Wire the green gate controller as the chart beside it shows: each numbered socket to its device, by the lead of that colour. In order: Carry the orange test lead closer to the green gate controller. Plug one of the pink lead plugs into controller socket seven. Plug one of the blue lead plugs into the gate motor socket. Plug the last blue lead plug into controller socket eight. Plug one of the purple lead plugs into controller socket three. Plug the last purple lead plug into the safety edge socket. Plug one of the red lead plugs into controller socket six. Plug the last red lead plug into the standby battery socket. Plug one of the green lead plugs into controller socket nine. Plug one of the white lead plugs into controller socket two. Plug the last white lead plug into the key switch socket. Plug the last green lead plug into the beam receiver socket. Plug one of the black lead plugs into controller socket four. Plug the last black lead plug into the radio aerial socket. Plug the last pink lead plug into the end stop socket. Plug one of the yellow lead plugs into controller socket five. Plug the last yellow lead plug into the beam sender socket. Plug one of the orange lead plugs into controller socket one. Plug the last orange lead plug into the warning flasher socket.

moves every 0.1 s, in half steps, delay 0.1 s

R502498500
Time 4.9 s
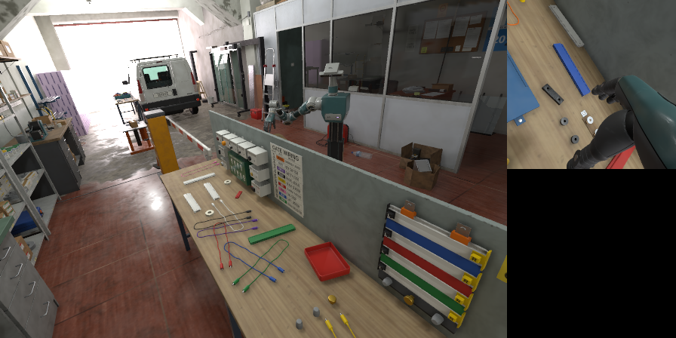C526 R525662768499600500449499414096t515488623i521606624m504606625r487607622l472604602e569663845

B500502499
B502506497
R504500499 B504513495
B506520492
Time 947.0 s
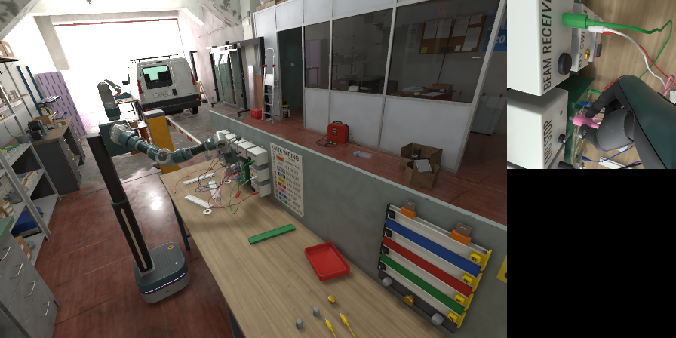C526 R461649609515537592522589461002t516534624i516560625m507544565r490543558l479541552e365626570

R502500502497504505500
R505498503497506507500
R505498505497506505500
R503498506498502502500
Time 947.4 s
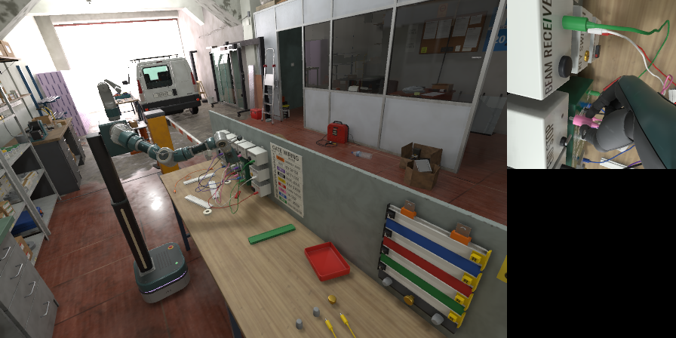C526 R462650609516538591519589459002t516535624i516560625m507544565r490543558l478541553e366624572

R501500504
R500498502
R498498502
hold
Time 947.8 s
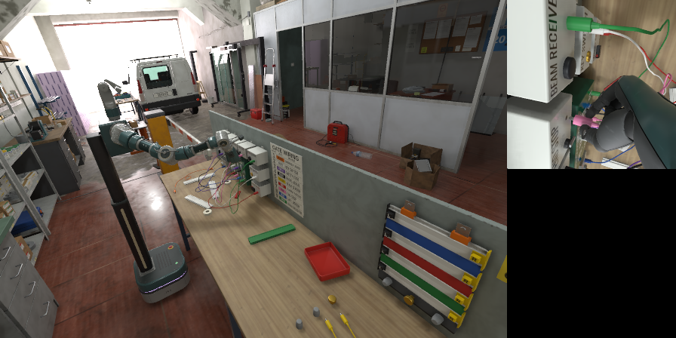C526 R464650610516539591518589458002t516535624i516560625m507544565r490543558l478541553e368623574

hold
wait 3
R492496501
hold
hold
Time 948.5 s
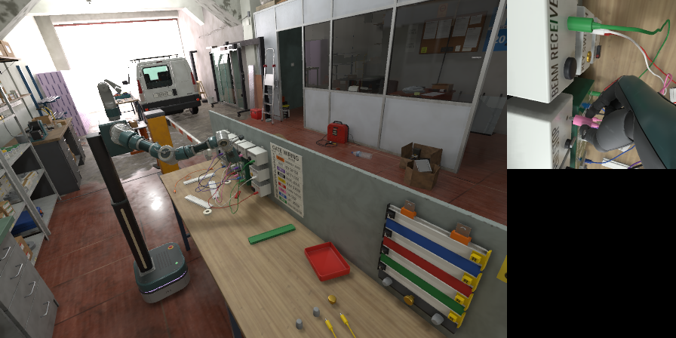C526 R464650610516539590518589458002t516535624i516560625m507544565r490543558l478541553e368623574

hold
R498498500
R500496502
R503496504
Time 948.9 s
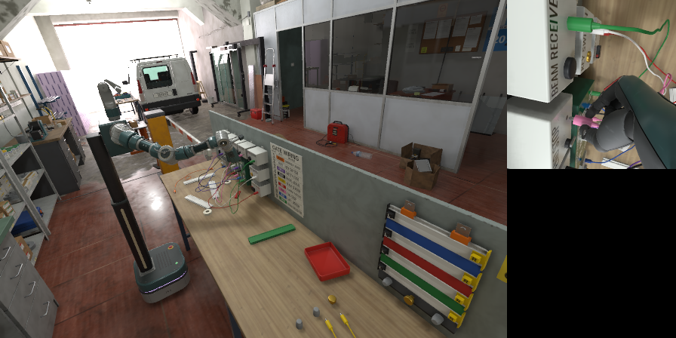C526 R464650610516539590518589458002t516535624i516560625m507544565r490543558l478541553e368623574

R501498506
hold
hold
hold
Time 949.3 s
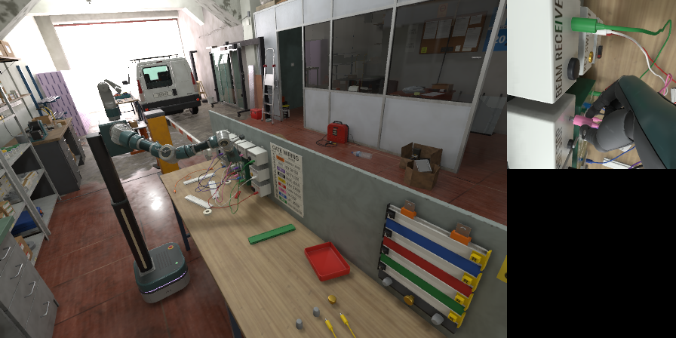C526 R465650611516539591518589458002t515535624i516560625m507544565r490543558l478541553e369622576

hold
R496498503
R499498504t501508498i501492498m500500499r500500499l500500499
Ri501491497r500500498
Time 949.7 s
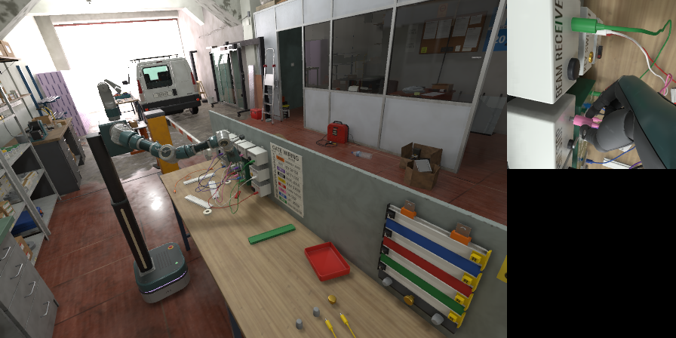C526 R465650611516539591518589458002t515535624i516560625m507544565r490543558l478541553e369622576

R499496504t501509498i501490497m500501498l500501498
Rt502511497i502488496
R499498504t502513496i502486495
R499498504t503515495i503484494
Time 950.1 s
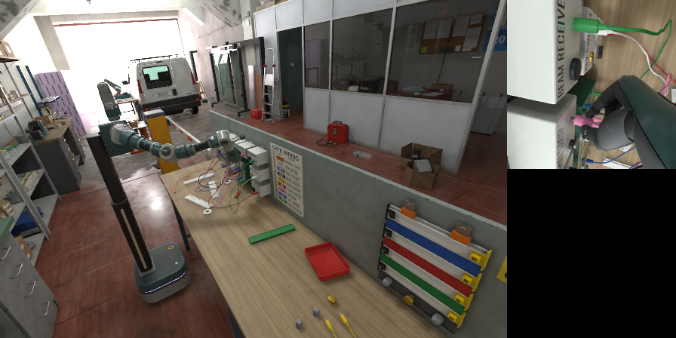C526 R465650611516539590517589458002t514535624i516559625m507545563r490543556l478542551e369621577

Rt503517494i503483493
Rt504518493i503481492
hold
hold
R499496504
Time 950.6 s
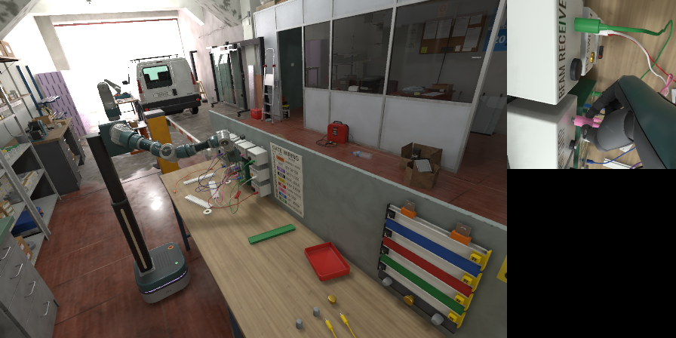C526 R466650611516539590518589458001t514536624i516559625m507545563r490543556l478542551e369621577

R501496506
R501498506
R501498508
R501496508
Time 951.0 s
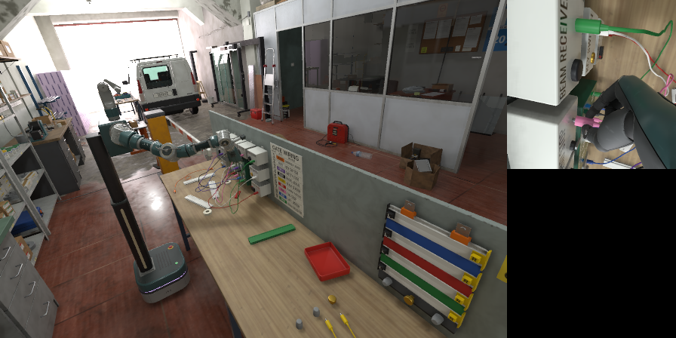C526 R466650611516540590517589458001t513536623i516559625m507545563r490543556l478542551e370620578

Rt506518494
hold
hold
R502496510
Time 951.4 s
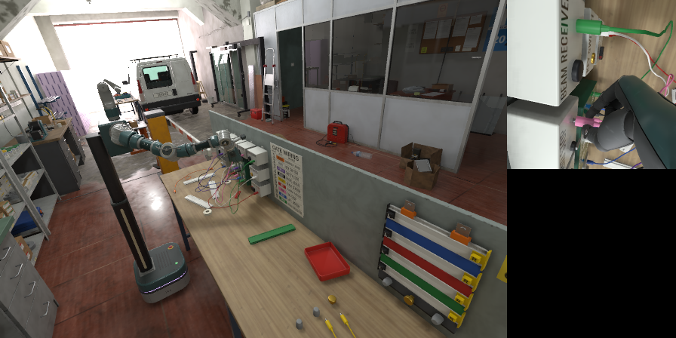C526 R466650611516540590517589458001t513536624i516559625m507545563r490543556l478542551e370620578

R504494511t507518493
hold
hold
hold
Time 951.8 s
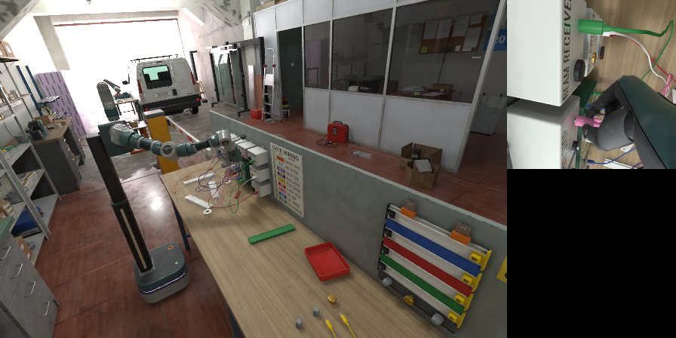C526 R467649611516540590517589458001t513537623i516559625m507545563r490543556l478542551e371619579

hold
R499496508t505511497i502488496
R497496507t501502500i500498500
Rt500499500i500501500
R493498505502498498500t500499500i500501500
R476502502502486498500t500498499i500501499
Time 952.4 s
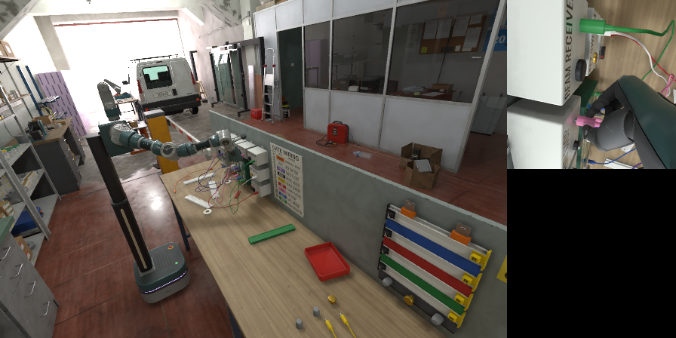C526 R467649612516539590518589458003t513535624i515562626m507545563r490543556l478542551e371619579

R457506496502476498500t500497500i500501500
R458508503500482498500t500496500i499503500
R470510514m500500501
R484508515t501497501m500501503r500498504l500499501
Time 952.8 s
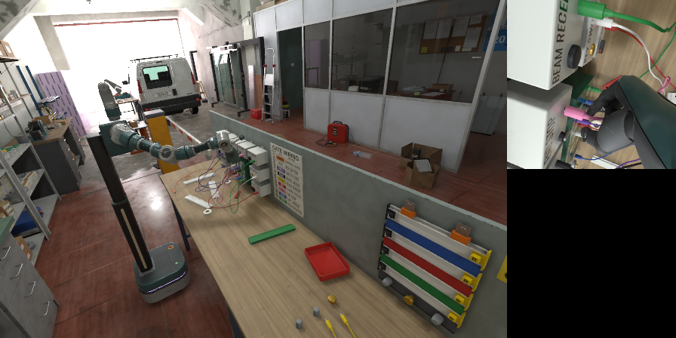C526 R461651613506539592524589461008t513532624i515564626m507545563r490543556l478542551e368623575

Rt502498501m500498506r500499504l501498505
Rt502498501m499498508r500500505l500498504
Rr500499505l501499506
Ri500499500m499501504r500499505
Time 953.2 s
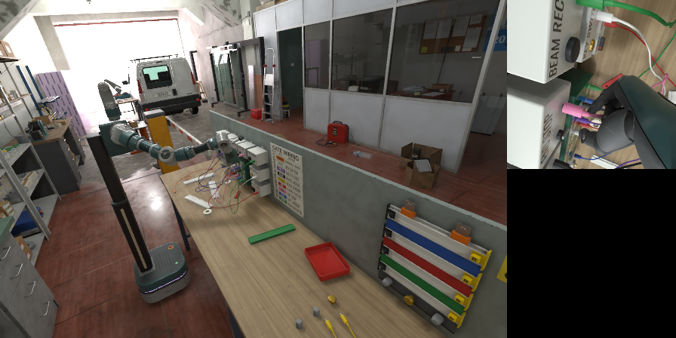C526 R460652614506539592523589461010t515529625i515566626m506543570r490542561l478540555e367625575

Rm500500503r500498503l501499504
Rt500505500i500495500m500500504r500500502
Rt500506500i501493500m500500502l500500501
Rt500506500i501493500
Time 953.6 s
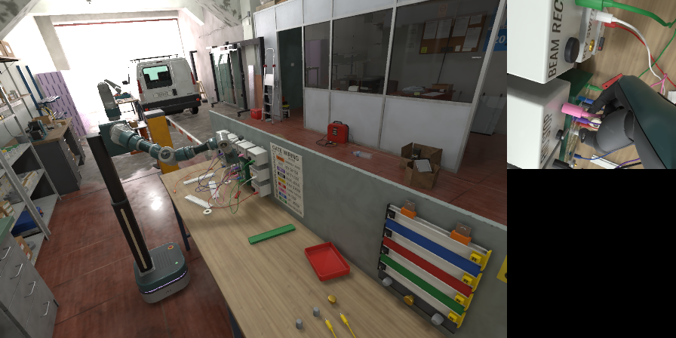C526 R460652614506539592523589461007t515531625i515563626m506543574r490540565l479539559e367625575

Rt500506500i501493500
Rt500505500i501493500
Rt500506499i501493499
Rt500506499i501493498
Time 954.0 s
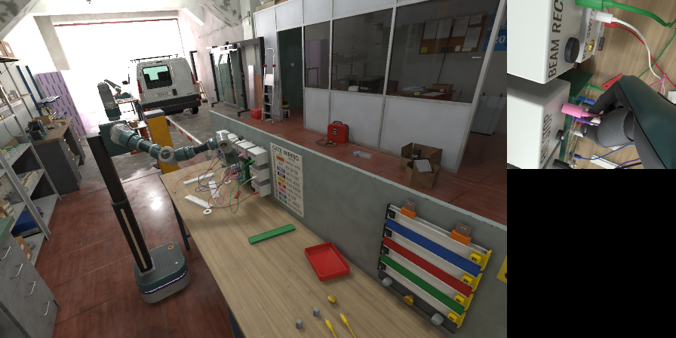C526 R460652614506539592523589461000t515538625i516555626m506543574r490540566l479539560e367625575

R495496495t500505500i501493498
R494494489t500505500i501495499
R498492488t500506500
R499494494t500506499
